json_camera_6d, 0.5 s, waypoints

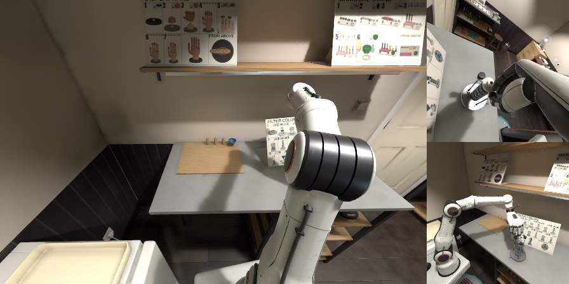R 468 54 670, 1 83 56, 91 22 -34, 15, tips 21 48 176, 34 84 178, 9 85 178, -14 57 94, -30 55 85. Base. Camera 1553, 0 -82 -57
{"arm": {"position": [0.468, 0.054, 0.670], "rotation": [0.406, -0.510, 0.758, 0.914, 0.221, -0.341], "gripper": 0.015, "thumb": [0.021, 0.048, 0.176], "index": [0.034, 0.084, 0.178], "middle": [0.009, 0.085, 0.178], "ring": [-0.014, 0.057, 0.094], "little": [-0.030, 0.055, 0.085]}, "base": [0.000, 0.000, 0.000]}

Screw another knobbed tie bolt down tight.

{"arm": {"position": [0.467, 0.054, 0.667], "rotation": [-0.321, -0.543, 0.776, 0.947, -0.193, 0.257], "gripper": 0.015, "thumb": [0.022, 0.049, 0.176], "index": [0.033, 0.084, 0.177], "middle": [0.009, 0.084, 0.178], "ring": [-0.014, 0.058, 0.094], "little": [-0.030, 0.055, 0.084]}, "base": [0.000, 0.000, 0.000]}
